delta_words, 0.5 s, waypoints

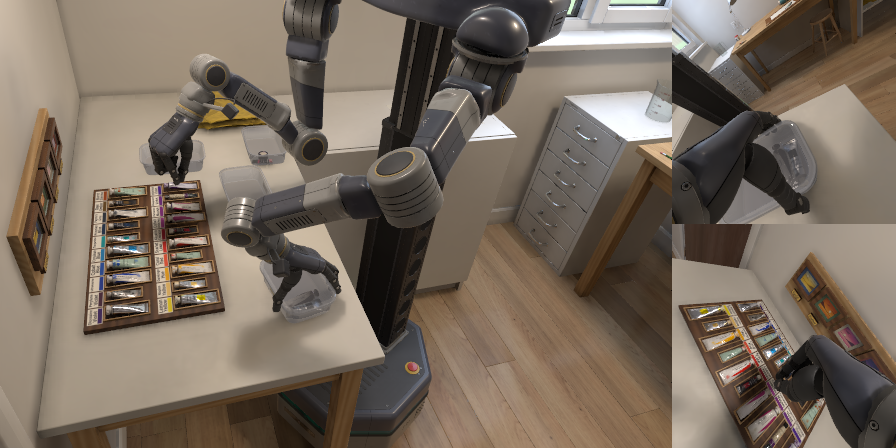R -287 652 929, 0 100 0, -67 0 -74, 0, tips 14 39 125, 18 50 125, 7 43 73, -10 40 65, -22 39 59. L 11 769 713, 7 99 -9, -89 2 -46, 96, tips 16 19 119, 21 -113 120, 4 -108 124, -12 -110 121, -27 -105 102. Base. Camera 804, 6 63 78, 100 -9 0

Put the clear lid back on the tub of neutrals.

R right 0t500503499i499502500m500500500r500500500l500500500 L down 2 tipnear 1t499506496i500495496m500489494r500490493l499487490 B500500500
